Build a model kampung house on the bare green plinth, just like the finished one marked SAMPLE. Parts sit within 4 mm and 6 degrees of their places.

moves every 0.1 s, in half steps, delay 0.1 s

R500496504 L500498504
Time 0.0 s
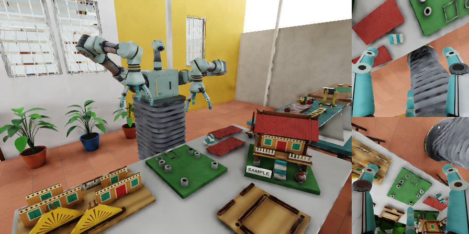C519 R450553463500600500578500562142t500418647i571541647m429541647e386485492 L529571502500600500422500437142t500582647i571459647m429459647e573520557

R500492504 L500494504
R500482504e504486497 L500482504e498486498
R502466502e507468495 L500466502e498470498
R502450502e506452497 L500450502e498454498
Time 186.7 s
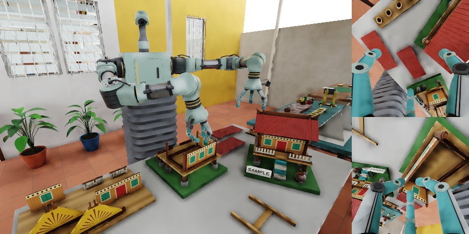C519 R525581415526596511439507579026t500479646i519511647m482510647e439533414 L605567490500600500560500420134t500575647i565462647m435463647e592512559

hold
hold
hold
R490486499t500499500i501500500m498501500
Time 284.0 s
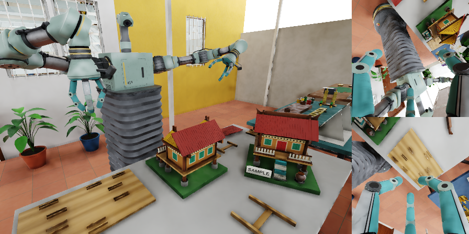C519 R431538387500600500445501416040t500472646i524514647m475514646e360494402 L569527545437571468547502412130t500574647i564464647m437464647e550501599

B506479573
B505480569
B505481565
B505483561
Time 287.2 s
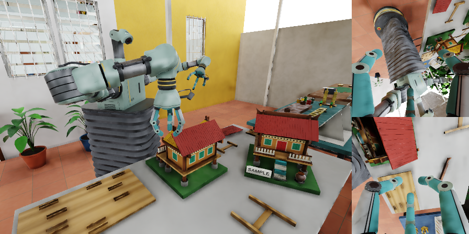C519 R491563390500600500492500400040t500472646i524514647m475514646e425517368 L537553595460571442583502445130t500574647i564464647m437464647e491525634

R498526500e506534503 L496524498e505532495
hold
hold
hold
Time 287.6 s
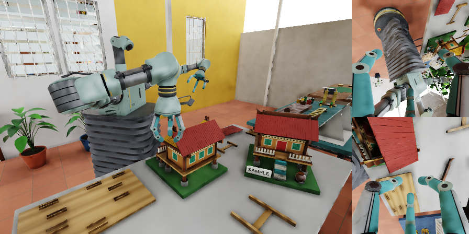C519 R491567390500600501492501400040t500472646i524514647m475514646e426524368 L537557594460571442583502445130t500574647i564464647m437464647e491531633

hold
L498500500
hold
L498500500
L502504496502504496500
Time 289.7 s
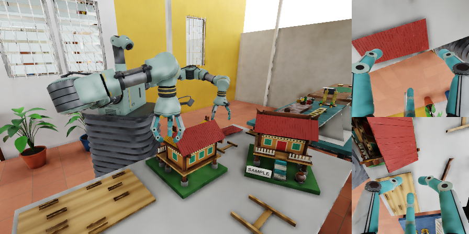C519 R491567390500600501492501400040t500472646i524514647m475514646e425523368 L572602534493600501428496431130t500574647i564464647m437464647e525528583

L501526444497534490500e509512457
L500512470499520494500e505508472
L499504490498508498500
hold
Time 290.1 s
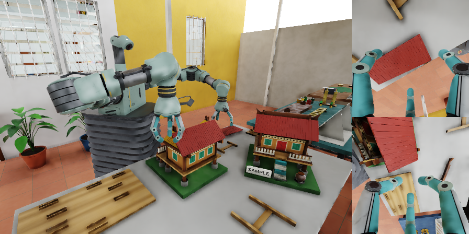C519 R491567390500600501492501400040t500472646i524514647m475514646e425524368 L573607524500600501415500448130t500574647i564464647m437464647e527529575

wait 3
L498498504
L497498506
hold
hold
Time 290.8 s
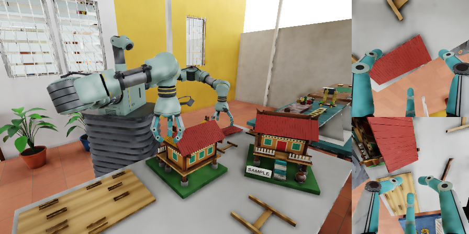C519 R491567390500600501492501400040t500472646i524514647m475514646e425524368 L573607524500600500415500448130t500574647i564464647m437464647e527529575

hold
L498510504t500501500i501499500m498499500
L498526504
L498544504t500501500
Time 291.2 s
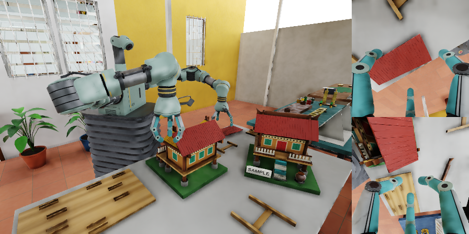C519 R491567390500600501492501400040t500472646i524514647m475514646e425524368 L573608525500600500415500448132t500574647i564463647m436463647e527529575

L500552502
L498546502
L498534502498500498500
L498518502
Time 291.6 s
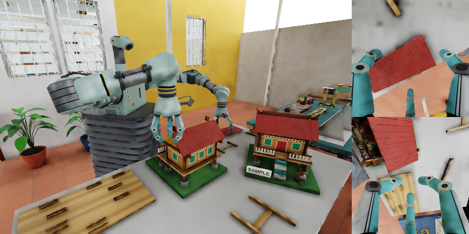C519 R491567390500600501492501400040t500472646i524514647m475514646e425524368 L573618525500600500415500448134t500575647i565463647m435463647e528535574

L498510504
L498502502500500500500
hold
hold
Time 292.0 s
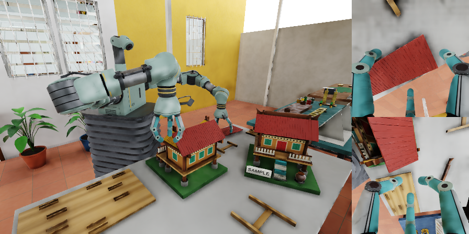C519 R491567390500600501492501400040t500472646i524514647m475514646e425524368 L573620525500600500415500448134t500575647i565463647m435463647e528536575

hold
L495512505
L495526507
L495538507
L498536504
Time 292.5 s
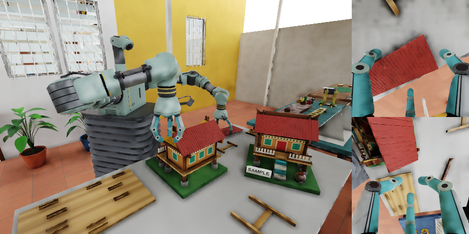C519 R491567390500600501492501400040t500472646i524514647m475514646e425524368 L573622525500600500415500448134t500575647i565463647m435463647e528538575

L498524502
L498510502
hold
Lt500495500i497502500m503502500
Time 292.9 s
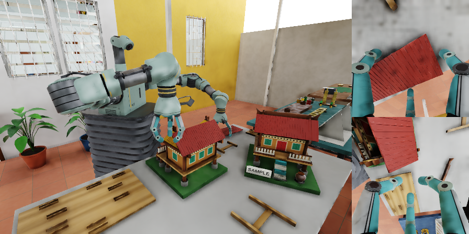C519 R491567390500600501492501400040t500472646i524514647m475514646e425524368 L573627526500600500415500448134t500575647i565463647m435463647e528541574

Lt500494500i496502500m504502500
Li496502500m504502500
Lt500498500i496502500m504502500
Lt500499500i496502500m504502500
Lt500498500m504502500
Lt500497500i496502500m504502500
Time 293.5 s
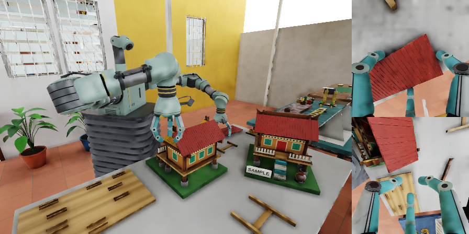C519 R491567390500600501492501400040t500472646i524514647m475514646e425524368 L573627526500600500415500448118t500568647i558467647m442467647e528541574

Lt500497500m504502500
Lt500499500i501500500m499500500
Lt500498501i496502501m504502501
L498494502t500495501i492504501m508504501
L498480502
L498460502t500495500i492504500m508504500
L494428497
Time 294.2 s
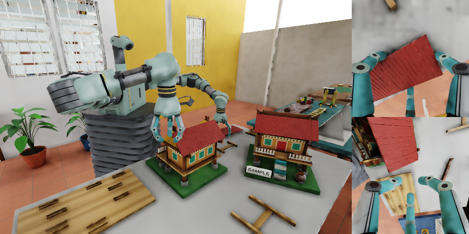C519 R491567390500600501492501400040t500472646i524514647m475514646e425524368 L572626526500600500415500448114t500565647i556468647m444468647e528541574

L489402491498500498500i492504501
L475386477497500496500
L460388463493498493500m508503501
L442402443489498491500
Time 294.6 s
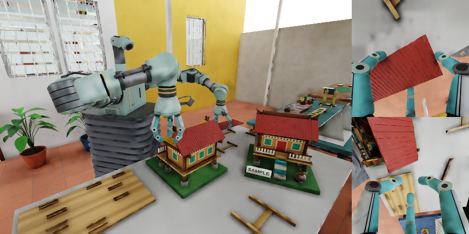C519 R491567390500600501492501400040t500472646i524514647m475514646e425524368 L571611523502600499415501448113t500565647i556468647m444469647e527531577

L430420429487498488500
L421440418485498488500
L416454413483496488500
L414462409482496486500
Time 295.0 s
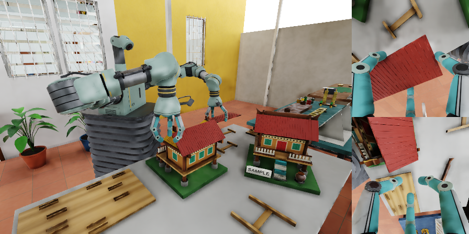C519 R491567390500600501492501400040t500472646i524514647m475514646e425524368 L559596511509599491415503447113t500564647i556468647m444468647e525521579

L412462409482496486500
L412462409482498486500i491503501m509503501
L412462409482498486500
L412464409480498485500
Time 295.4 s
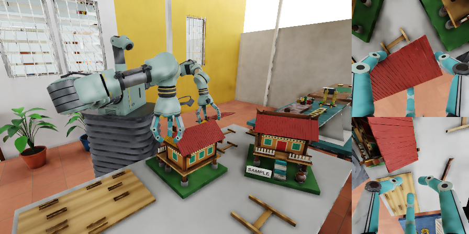C519 R491567390500600501492501400040t500472646i524514647m475514646e425524368 L544589493518596481417504444113t500564647i556468647m444468647e525517573

L412464411480496485500
L412464411481496488500
L412464409481496488500
L412464409481498488500
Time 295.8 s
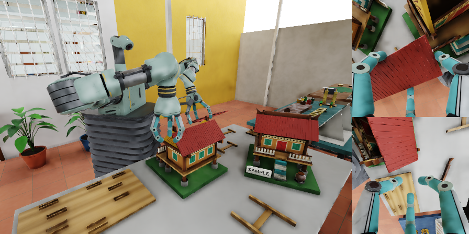C519 R491567390500600501492501400040t500472646i524514647m475514646e425524368 L528582476527591470419505442113t500564647i556468647m444468647e524513562

L414464409482498486500
L414462411480498485500
L412464411480498485500
L412464411480498485500
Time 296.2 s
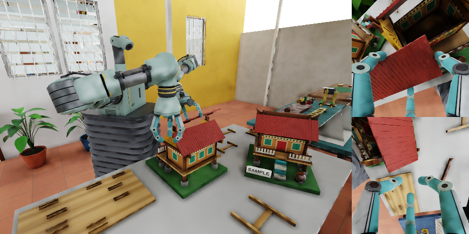C519 R491567390500600501492501400040t500472646i524514647m475514646e426524368 L513576458535585460420505440113t500564647i556468647m444468647e521509543

L414464411482498486500
L420468414483498488500
L427476421483498488500
L449498438487498490500
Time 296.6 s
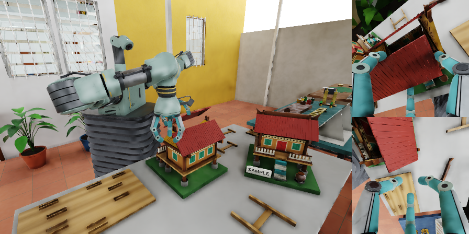C519 R491567390500600501492501400040t500472646i524514647m475514646e426524368 L497570441543576451421505438113t500564647i556468647m444468647e512504524

L471516456
L493530475496500498500
L504532484
L507524493
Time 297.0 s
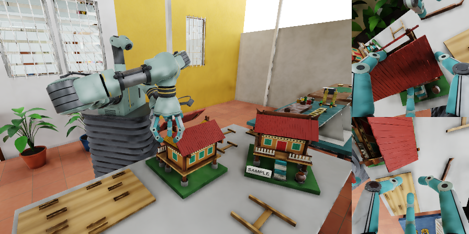C519 R491567390500600501492501400040t500472646i524514647m475514646e426523368 L491572431546571447422504437113t500564647i556468647m444468647e506506512

L504512497t500497501i491502501m510502501
L500502500
hold
hold
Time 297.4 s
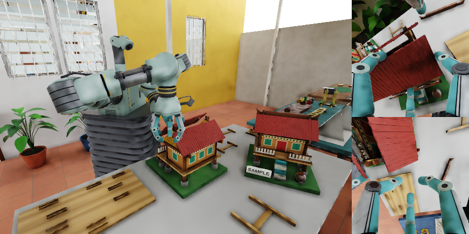C519 R491567390500600501492501400040t500472646i524514647m475514646e426523368 L492575429546571447422504437113t500564647i556468647m444468647e506508511

Lt500498500
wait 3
L502502498500498498500
L507506493
L507510489
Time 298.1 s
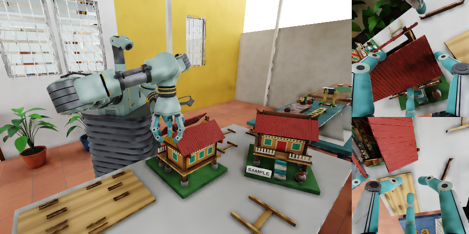C519 R491567390500600501492501400040t500472646i524514647m475514646e426523368 L492575429547571447422504437113t500564647i556467647m444468647e506508511

L503510488
L499506492
L497500496498500500500
L496498500496504502500
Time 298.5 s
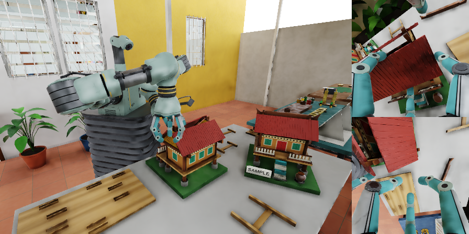C519 R491567390500600501492501400040t500472646i524514647m475514646e426523368 L493578426547571447423504437113t500564647i556467647m444468647e506510509

L498498502496506503500
L502500504498506504500m510502501
L503498504498504504500
hold
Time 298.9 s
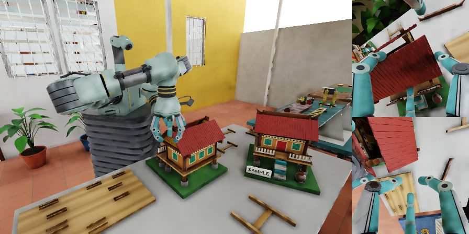C519 R491567390500600501492501400040t500472646i524514647m475514646e426523368 L493578426545570445421502439113t500564647i556467647m444468647e508512510

L500496502
hold
hold
Lt500499500i495501501m505501501
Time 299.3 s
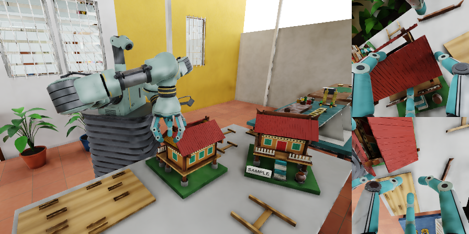C519 R491567390500600501492501400040t500472646i524514647m475514646e426523368 L493578426543570444420500439113t500564647i556467647m444468647e509513511

Lt500499500i500500501m500500501
Lt500502500i501499500m499499500
Lt500503500i502499500m498499500
Lt500505500i503498500m497498500
Lt500507500i505497500m495497500
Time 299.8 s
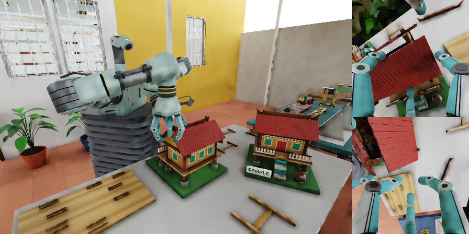C519 R491567390500600501492501400040t500472646i524514647m475514646e426523368 L493578426543570444420501439118t500567647i558466647m442466647e509513511

hold
Li503499499
hold
Lt500500499
R498500500500504500500 L495492507
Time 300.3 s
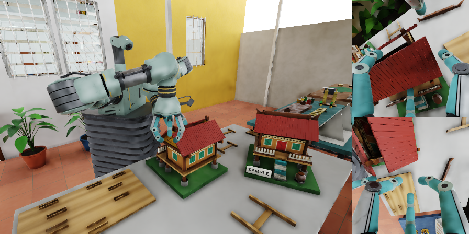C519 R491567390500600501492501400040t500472646i524514647m475514646e426523368 L493578426543570444420501439129t500573647i563464647m437464647e509513511

R499504492500514500500 L488482517
R498512482500526500500 L485472528
R497516475500536500500 L483468538502500500500
R497520471500540500500 L496474554504500502500
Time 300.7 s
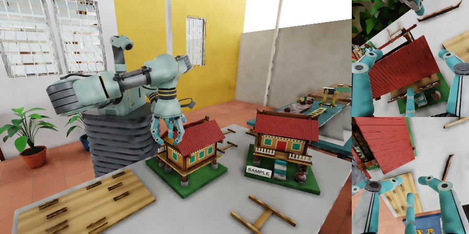C519 R491569387500600501481501402040t500472646i524514647m475514646e425524368 L492575429543570444420501440129t500573646i563464647m437464647e508510512

R498520470500542500500 L513484574507500507500
R500520470498542500500 L531496594511500509500
R499522472498544500500 L540500607515500512500
R499522472500544500500 L543502616515500512500
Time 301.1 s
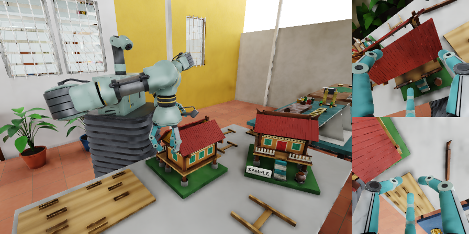C519 R491574381500600501456501410040t500472646i524514647m475514646e424527367 L494573443540575447420501440129t500573646i563464646m437464647e513506522

R498522470500544500500 L542502618515500512500
R496520467500542500500 L542502618515500510500
R498520468498542500500 L543502616517500510500
R498520470498542500500 L543502616517500510500
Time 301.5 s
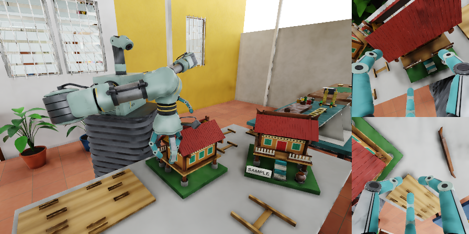C519 R491578375500600501432501426040t500472646i524514647m475514646e422530366 L503574464535582454420500440129t500573646i563464646m437464647e520506544

R498522470500542500500 L543502616515498512500
R498522470500542500500 L543502616515498512500
R498522470500544500500 L545502616515500512500
R500520470498544500500 L545502616517500512500
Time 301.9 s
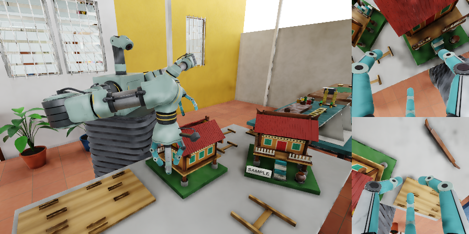C519 R491583369500600501415500447040t500472646i524514647m475514646e421533366 L511575486529588463420500440129t500573646i563464646m437464647e522507567

R498520470498544500500 L545502616517500512500
R498520470500542500500 L543502616515498512500
R498522470500542500500 L542502618515500510500
R500522468500542500500 L542502618515500510500e458508598
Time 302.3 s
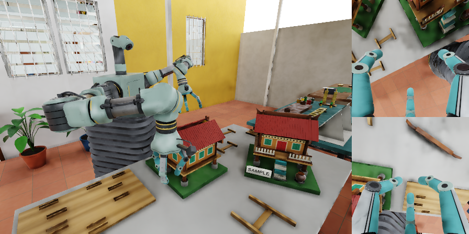C519 R491587363500600501404500473040t500472646i524514647m475514646e421536366 L519576507522593471420500440129t500573646i563464646m437464647e518510590

R500520470498542500500 L543502616517500512500
R498520470498542500500 L545502616517498512500
R498522470498544500500 L545504616517500512500
R498522468500544500500 L545504616515500510500
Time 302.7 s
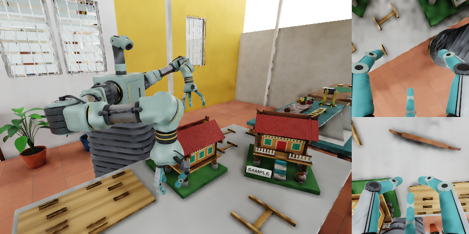C519 R491592357500600500400500500040t500472646i524514647m475514646e421538366 L527577529515597481420500440129t500573646i563464646m437464647e510512608

R500520468500542500500 L543504616515500510500
R500520470500542500500 L543502616515500510500
R498520470498542500500 L543502616517500510500
R498520470498544500500 L543502612517500510500
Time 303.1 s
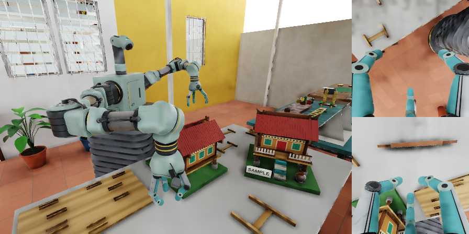C519 R491596351500600501404499528040t500472646i524514647m475514646e422540366 L535578550508599489420500440129t500573646i563464646m437464647e502515620

R498522468498542500500 L540502605515500510500
R500522470500542500500 L532502588513500508500
R498522468500542498500 L524500567509500505500e491492505
R498520470500544498500 L515500540508500503500e498490498
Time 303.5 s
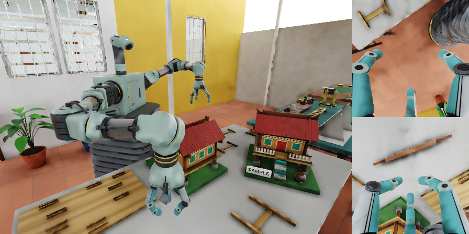C519 R491601344499600501415499553040t500472646i524514647m475514646e424542366 L542579569502600498420500440129t500573646i563464646m437464647e497517625

R498522468498544500500 L506498519
R498522468498542500500
R498522468498542500500
R498520468500544500500
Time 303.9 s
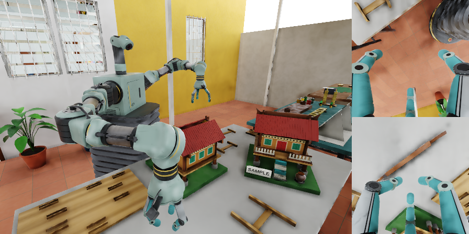C519 R491605338500600500433500574040t500472646i524514647m475514646e426544366 L544579572500600500420500440129t500573646i563464646m437464647e496516625

R498520470500544500500
R500522470500542500500
R497526471498540500500
R499530476498532500500
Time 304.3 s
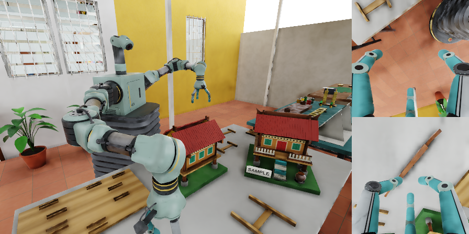C519 R491610332500600501456499590040t500472646i524514647m475514646e429547367 L544579572501600500420501440129t500573646i563464646m437464647e496516625

R498532486498520500500
R499526494500510500500
R498516500
R500506502
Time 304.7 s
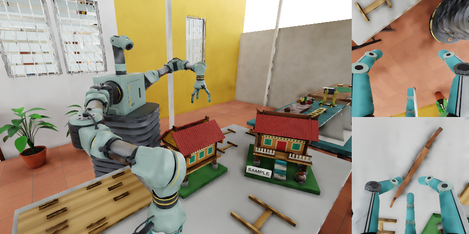C519 R491616329500600500468499595040t500472646i524514647m475514646e432550368 L544579572501600500420501440129t500573646i563464646m437464647e496516625

hold
R498498504
hold
hold
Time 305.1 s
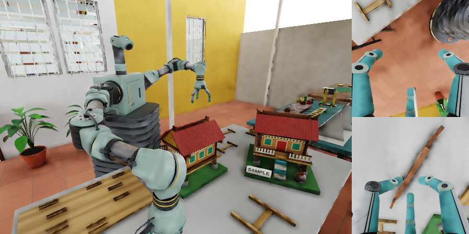C519 R491617329500600500468499595040t500472646i524514647m475514646e433550368 L544579572501600500420501440129t500573646i563464646m437464647e496516625

hold
hold
hold
R500496504
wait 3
R502506504
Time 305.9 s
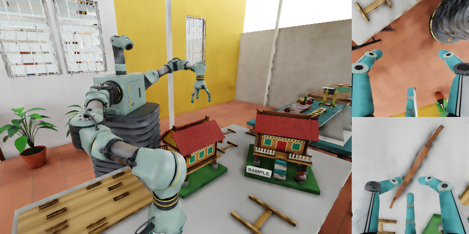C519 R491617329500600500468499595040t500472646i524514647m475514646e432550368 L544579572500600500420501440129t500573646i563464646m437464647e496516625

R503518506498498498500
R503534506
R500542504t500504500i496498500m503498500
R500540504t500505500i495497500m504498500
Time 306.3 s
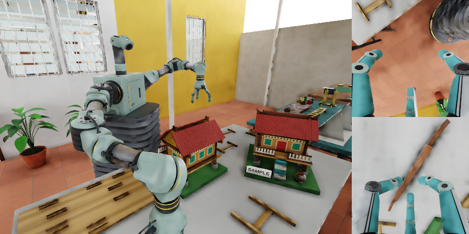C519 R492621330500600500467500594040t500472646i524514647m475514646e432552368 L544579572501600500420501440129t500573646i563464646m437464647e496516625

R498532502500500500500t500505500m504498500
R498516502t500505500i495497500m504498500
Rt500505500i495497500m504498500
Rt500505500i495497500m504497500
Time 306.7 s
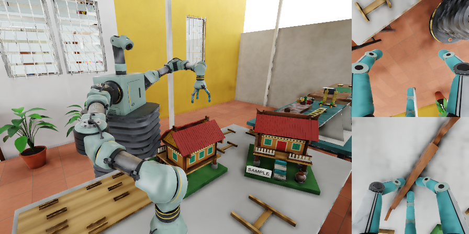C519 R492627330500600500467500594027t500479646i518510647m480512646e434555369 L544579572500600500420501440129t500573646i563464646m437464647e496516625

R498498502t500505500i495497500m504497500
Rt500499500i495497499m504497500
Rt500499500i494496499m504497500
Ri494496499m499500500
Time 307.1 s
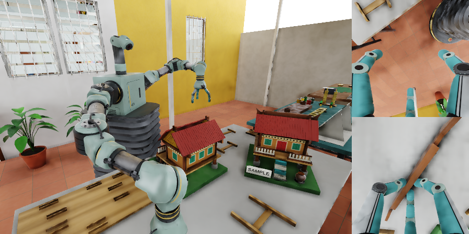C519 R492627330500600500467500594019t500481647i513509647m485509647e434556369 L543579572501600500420501440129t500573646i563464646m437464647e496516625

Rt500505498i497497498m503498498
Rt500511496i493495495m509495495
R498494502t500516493i488491491m515491491
R498480504i488490492
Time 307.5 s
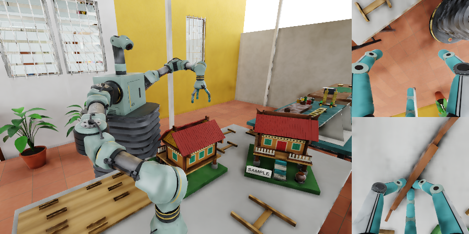C519 R492627330500600500467500594012t500482647i509508645m489508645e434556369 L544579572500600500420501440129t500573646i563464646m437464647e496516625

R499464508t500515493i491489494m507491496
R503444525500498500500t500514493i493489494m504491497
R509432543500496500500i494489494
R514426570500494500500i494488494m504491496
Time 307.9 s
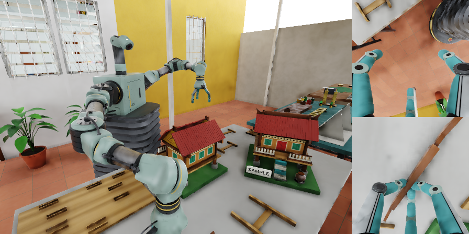C519 R492620332500600500466500594009t500482647i506507644m493507644e432553368 L544579572500600500420501440129t500573646i563464646m437464647e496516625

R516424586500492500500
R518424599500490500500i495488494m503490496
R520424599502490500500
R522424599502492500500t500515493i496488495
